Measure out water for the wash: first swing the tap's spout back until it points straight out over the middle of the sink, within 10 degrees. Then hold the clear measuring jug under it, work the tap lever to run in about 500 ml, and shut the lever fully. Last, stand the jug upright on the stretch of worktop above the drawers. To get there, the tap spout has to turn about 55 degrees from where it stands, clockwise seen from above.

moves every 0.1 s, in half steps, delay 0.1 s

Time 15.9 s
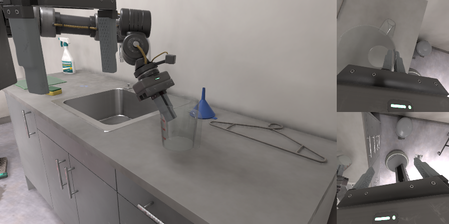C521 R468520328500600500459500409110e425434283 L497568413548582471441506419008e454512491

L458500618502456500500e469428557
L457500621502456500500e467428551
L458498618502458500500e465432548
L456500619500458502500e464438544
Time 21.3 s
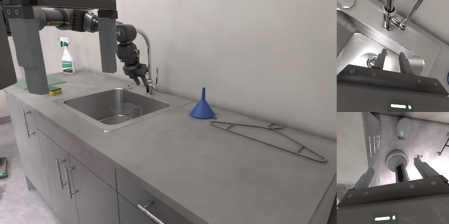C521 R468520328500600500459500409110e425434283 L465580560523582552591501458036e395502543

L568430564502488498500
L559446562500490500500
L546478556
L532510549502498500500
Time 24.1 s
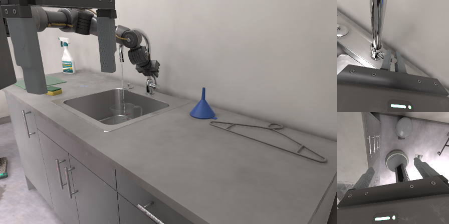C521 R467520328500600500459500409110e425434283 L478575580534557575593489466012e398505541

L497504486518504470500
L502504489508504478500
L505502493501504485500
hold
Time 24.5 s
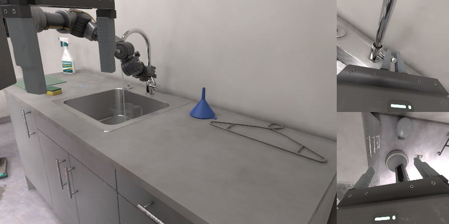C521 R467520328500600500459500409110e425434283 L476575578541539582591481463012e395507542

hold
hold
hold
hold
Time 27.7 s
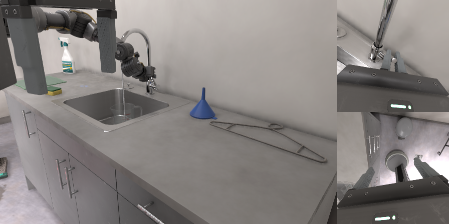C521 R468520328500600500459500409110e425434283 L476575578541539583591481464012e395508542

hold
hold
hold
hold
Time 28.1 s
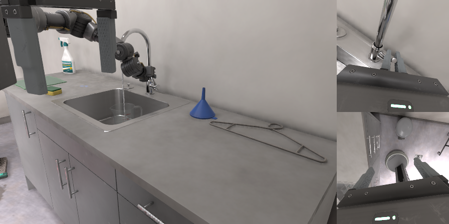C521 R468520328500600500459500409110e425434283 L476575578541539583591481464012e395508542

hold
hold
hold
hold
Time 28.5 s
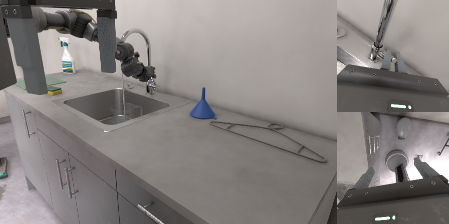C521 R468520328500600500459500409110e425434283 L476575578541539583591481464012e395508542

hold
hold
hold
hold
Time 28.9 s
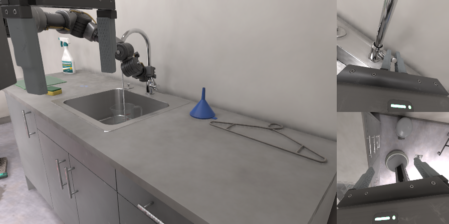C521 R468520328500600500459500409110e425434283 L476575578541539582591481464012e395508542

hold
hold
hold
hold
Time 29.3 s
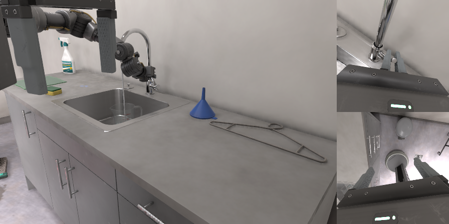C521 R468520328500600500459500409110e425434283 L476575578541539582591481464012e395508542

hold
hold
hold
hold
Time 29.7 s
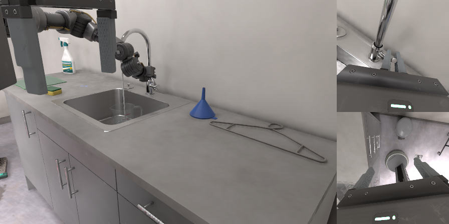C521 R468520328500600500459500409110e425434283 L476575578541539582591481464012e395508542

hold
hold
hold
hold
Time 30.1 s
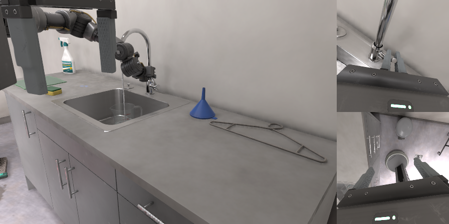C521 R468520328500600500459500409110e425434283 L476575578541539582591481464012e395508542

hold
hold
L510500498
hold
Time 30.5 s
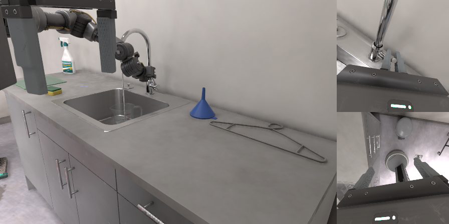C521 R468520328500600500459500409110e425434283 L476575578541539582591481464012e395508542

hold
hold
hold
hold
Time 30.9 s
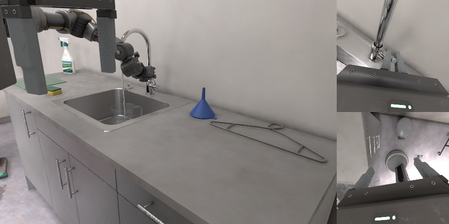C521 R468520328500600500459500409110e425434283 L476575578541539582591481464012e395508542

hold
hold
hold
hold
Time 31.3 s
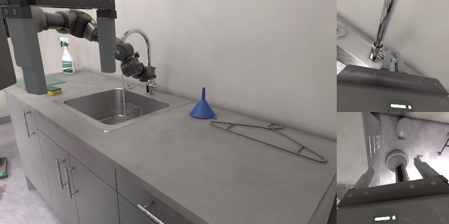C521 R468520328500600500459500409110e425434283 L476575578541539582591481463012e395508542

hold
hold
hold
hold
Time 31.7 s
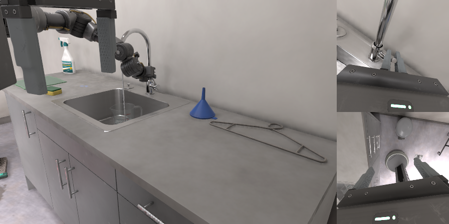C521 R468520328500600500459500409110e425434283 L476575578541539582591481463012e395508542

hold
hold
hold
hold
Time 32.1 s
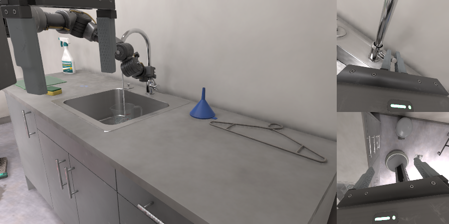C521 R468520328500600500459500409110e425434283 L476575578541539582591481463012e395508542

hold
hold
hold
hold
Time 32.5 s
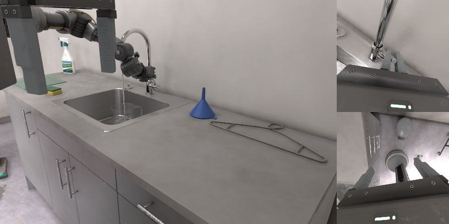C521 R468520328500600500459500409110e425434283 L476575578541539582591481463012e395508542

hold
hold
hold
hold
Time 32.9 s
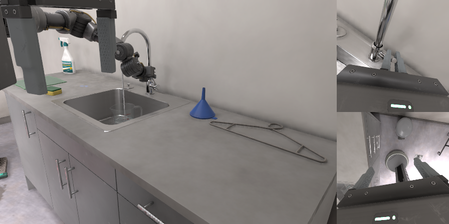C521 R468520328500600500459500409110e425434283 L476575578541539582591481463012e395508542

hold
hold
L510500498494504491500
L513498502489504498500
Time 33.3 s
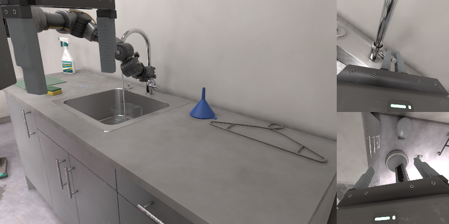C521 R468520328500600500459500409110e425434283 L476575578541539582591481463012e395508542

L517496505482504503500
L520496510476504511500
L523496512472504514500
L525496513471504516500
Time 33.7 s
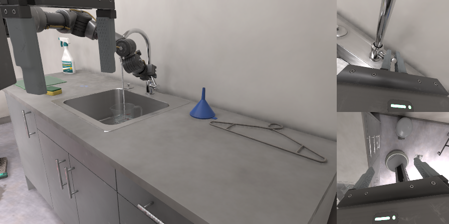C521 R467520328500600500459500409110e425434283 L477575579537550578593485465012e397506542

L525496515469502516500
L528498517469502518500
L526500517469502518500
L525502515471502516500
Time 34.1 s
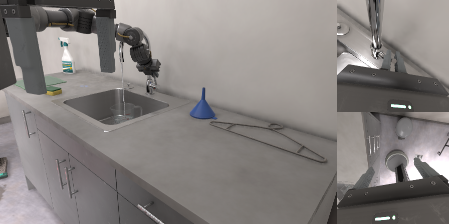C521 R467520328500600500459500409110e425434283 L479575581527569567594495468012e404503539

L525502515473502516500
L523504514476500513500
L523504512480500510500
L518502509486500503500
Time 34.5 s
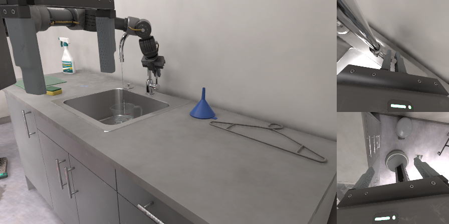C521 R467520328500600500459500409110e425434283 L481575583516581556595503468012e413502535

L515502505
hold
hold
hold
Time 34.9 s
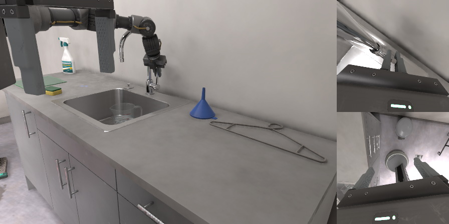C521 R467520328500600500459500409110e425434283 L482575584513584552594505467011e416502533

L515500505496500493525
hold
L513502504497500495500
hold
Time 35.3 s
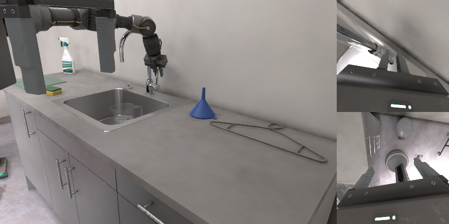C521 R468520328500600500459500409110e425434283 L484575584515584552594503467028e417502533

hold
hold
L493494497
R500500500 L496486491
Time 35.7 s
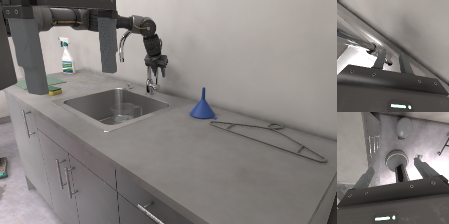C521 R468520328500600500459500409110e425434283 L484575584516584551594502467036e416502533

L492470479502500498500
L489450464503500495500
L477444445504502497504
L473452428498504500500
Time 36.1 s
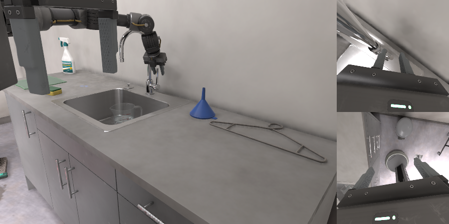C521 R468520328500600500459500409110e425434283 L483571581517584552595501467036e412500536

L468480411491508508500e479476508
L465512397480512514500e491476504
L461538385475514519500e500472498
L458548382472514522500e505474495
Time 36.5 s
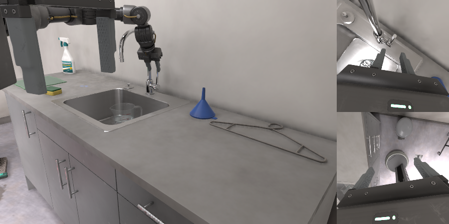C521 R468520328500600500459500409110e425434283 L476566563516588546592503462040e407494538

L457550384470516522500e513476491
L457548386468516523500
L454554403468516523500
L455558427468518525500
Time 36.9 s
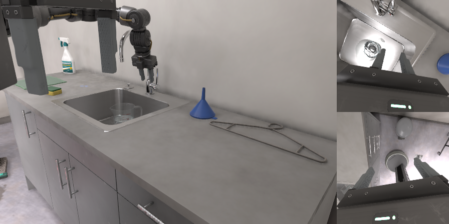C521 R468520328500600500459500409110e425434283 L469574544509595530588507453040e408492537

R500500502 L457564458468518525500
L460566485466518525500
L459568508466518523500
L460570526468518523500
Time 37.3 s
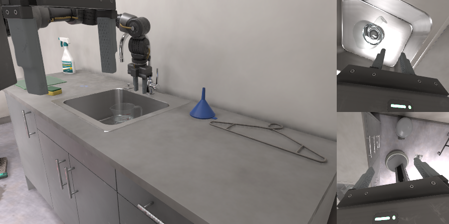C521 R468520328500600500459500409110e425434283 L461586535496599510581510442040e409496537

L461570538470518522500
L463568542470516522500
L467558539473514520500
L477542529480512514500
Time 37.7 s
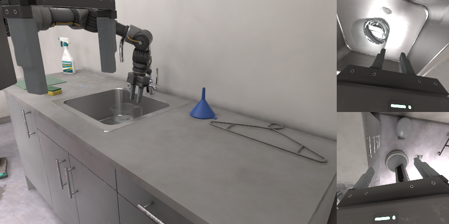C521 R468520328500600500459500409110e425434283 L454599541481598491572508431040e415502534

L487524519489508508500
hold
hold
hold
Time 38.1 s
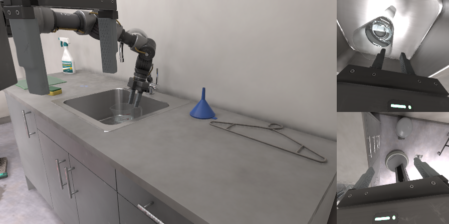C521 R468520328500600500459500409110e425434283 L451605545473595483568506427040e423508529

hold
L498510498
L493522495
L486540493
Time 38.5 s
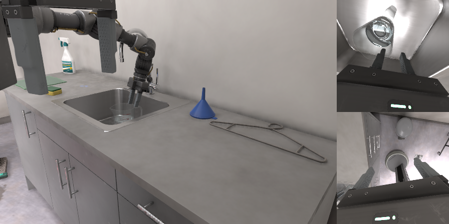C521 R468520328500600500459500409110e425434283 L451605545473595483568506427040e422508529

L484552491
L482560489
L484560489
L488548490
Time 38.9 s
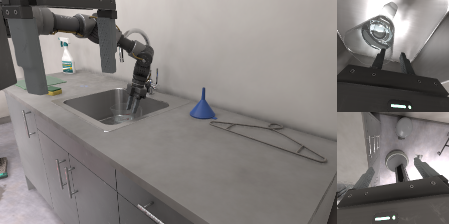C521 R468520328500600500459500409110e425434283 L448614543473595483568506427040e421513529

L491534494
L495516497
L498506498
hold
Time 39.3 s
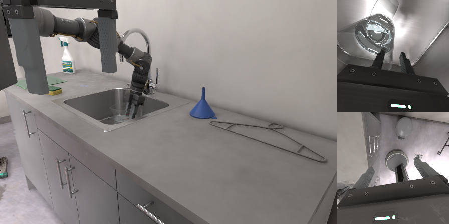C521 R468520328500600500459500409110e425434283 L446621542473595483568506427040e421518529

L500500500500500500460
hold
hold
hold
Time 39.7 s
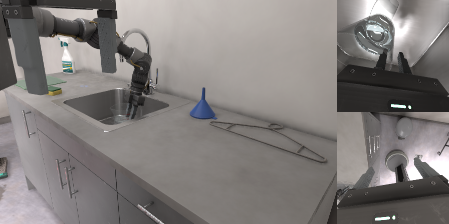C521 R468520328500600500459500409110e425434283 L446621542473595483568506427022e421518529

hold
hold
L500498498
L500492500
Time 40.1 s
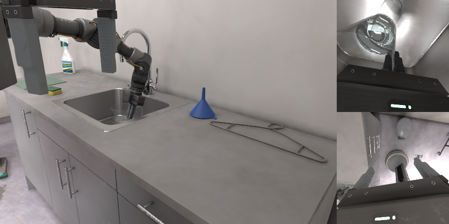C521 R468520328500600500459500409110e425434283 L446621542473595484568506427006e421518529

L500482500
L500466500
L498454500
L500456498
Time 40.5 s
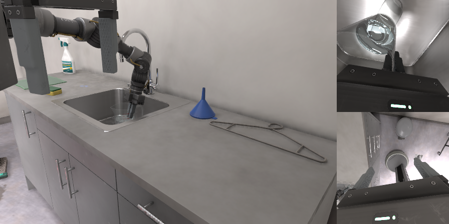C521 R468520329500600500459500409110e425434283 L446619542474595482568505426006e419516530

L500460498
hold
hold
hold
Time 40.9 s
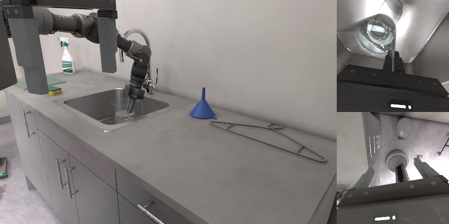C521 R468520328500600500459500409110e425434283 L446613542474595483568505427006e417512532

L500494500
hold
L502492498505498503500
L503492495505496503500
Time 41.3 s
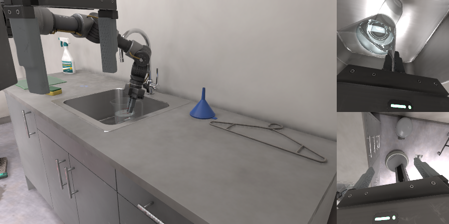C521 R468520329500600500459500409110e425434283 L446613542474595482568505427006e417512532

L508492490504490501500
L511488484504486499500
L516484478505480495500e484484511
L520478476506478491500e471482518
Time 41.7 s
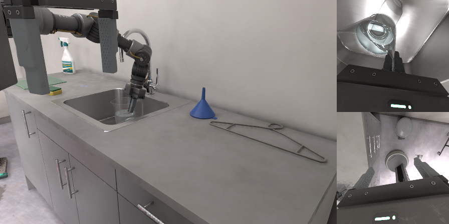C521 R468520328500600500459500409110e425434283 L448612540475595483572506430006e417511532

L522474475509474486500e458476525
L520470476511474486500
L522468475515474483500
L520468478517476480500
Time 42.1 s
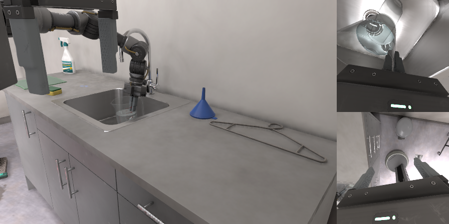C521 R468520328500600500459500409110e425434283 L452609536486598484582502443006e410508536

L518466480516480478500
L511466486516484478500
L508466490518488480500
L505468493520494480500
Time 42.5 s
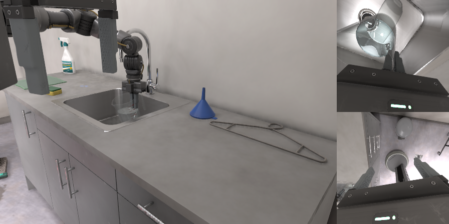C521 R468520328500600500459500409110e425434283 L455604533502600493589495454006e400505541

L502470498520498480500
L500472498518500480500
L498472500518500480500
L498474498519500482500
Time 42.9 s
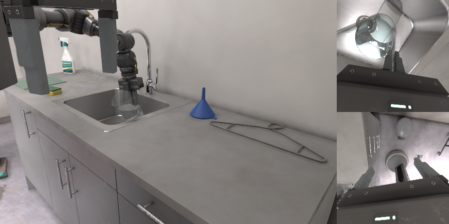C521 R468520328500600500459500409110e425434283 L456598532518598507589487456006e390504544

L498474498519500482500
L497476496517500482500
L497476496515500485500
L495480497515500485500
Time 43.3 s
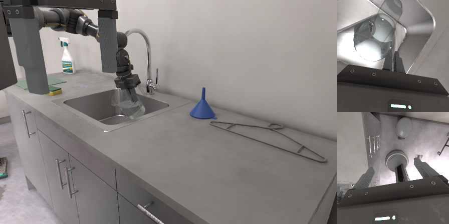C521 R468520328500600500459500409110e425434283 L456595532528594516587482454006e385504545

L495480497516500487500
L495482497514500487500
L497484495510500490500
L495486497511500492500
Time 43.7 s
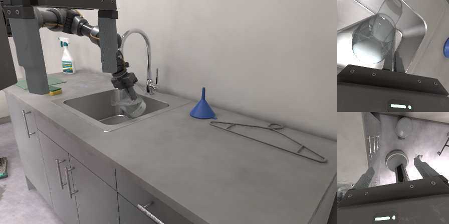C521 R468520328500600500459500409110e425434283 L455592532537590524585477452006e381504546

L495488497509500494500
L498490498507500496500
L498494498
L498494498504500499500
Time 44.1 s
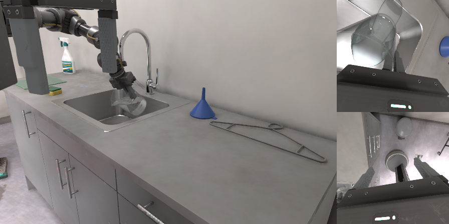C521 R468520328500600500459500409110e425434283 L455590531542587527584475451006e380505546

hold
L498494498504500499500
hold
hold
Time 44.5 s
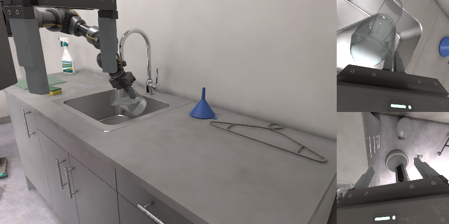C521 R468520328500600500459500409110e425434283 L455590531542586528584475451006e379505546

hold
hold
hold
hold
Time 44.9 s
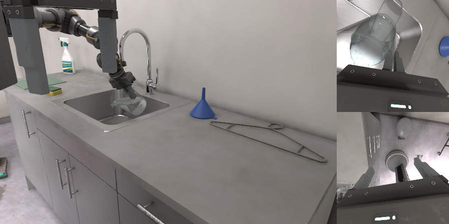C521 R468520328500600500459500409110e425434283 L455590531542586528584475451006e379505546

hold
hold
hold
hold
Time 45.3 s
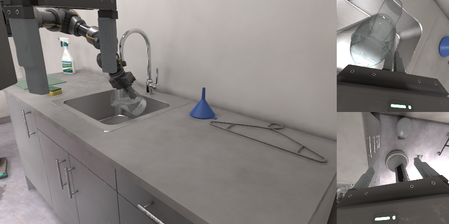C521 R468520328500600500459500409110e425434283 L455590531542586528584475451006e379505546

hold
hold
hold
hold
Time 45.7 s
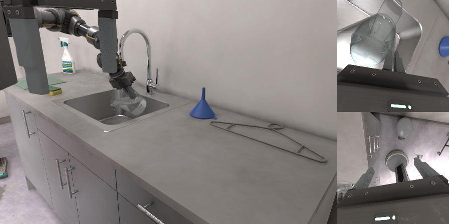C521 R468520328500600500459500409110e425434283 L455590531542586528584475451006e379505546

hold
hold
hold
hold
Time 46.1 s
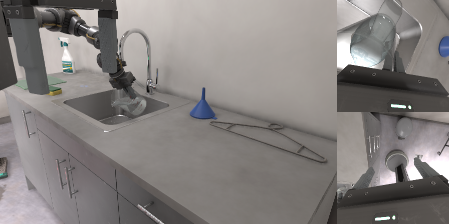C521 R468520328500600500459500409110e425434283 L455590531542586528584475451006e379505546

hold
hold
hold
hold
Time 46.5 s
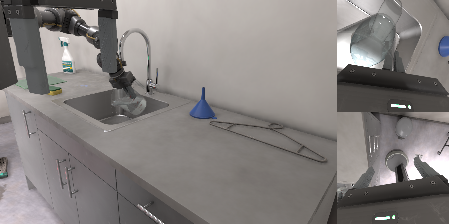C521 R468520328500600500459500409110e425434283 L455590531542586528584475451006e379505546

hold
hold
hold
hold
